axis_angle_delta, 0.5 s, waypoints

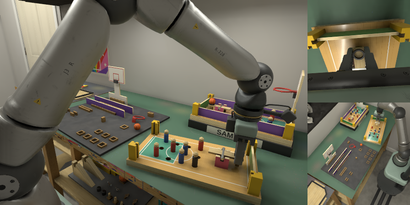R 465 -328 905, 0 1 -100, -97 -23 0, 23. Base. Camera -36 -403 1221, 76 56 -33, 60 -80 1

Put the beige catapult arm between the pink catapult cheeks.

position: 0.0 0.0 -0.6; gripper: 4.0
